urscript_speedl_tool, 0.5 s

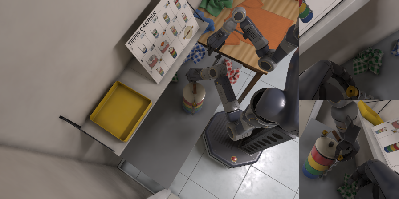R 219 1140 686, -8 100 -5, -83 -9 -56, 24, tips 15 20 124, 15 74 125, 6 44 75, -10 40 66, -21 39 60. L 106 1219 566, -1 100 1, 90 1 -44, 15, tips 15 -33 124, 24 -63 125, 7 -62 125, -10 -43 56, -22 -41 51. Base. Camera 1484, -12 93 34, 99 13 0

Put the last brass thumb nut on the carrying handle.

speedl(in_tool([0.000, 0.000, 0.000, 0.00, 0.00, 0.00]), a=5) # right
rq_move(191) # right
set_thumb([0.000, 0.000, 0.000]) # right
set_index([0.000, 0.000, 0.000]) # right
set_middle([0.000, 0.000, 0.000]) # right
set_ring([0.000, 0.000, 0.000]) # right
set_little([0.000, 0.000, 0.000]) # right
speedl(in_tool([0.000, -0.001, 0.008, 0.00, 0.00, 0.00]), a=5) # left
rq_move(255) # left
set_thumb([0.000, 0.000, 0.000]) # left
set_index([0.000, 0.000, 0.000]) # left
set_middle([0.000, 0.000, 0.000]) # left
set_ring([0.000, 0.000, 0.000]) # left
set_little([0.000, 0.000, 0.000]) # left
set_base([0.000, 0.000, 0.000])
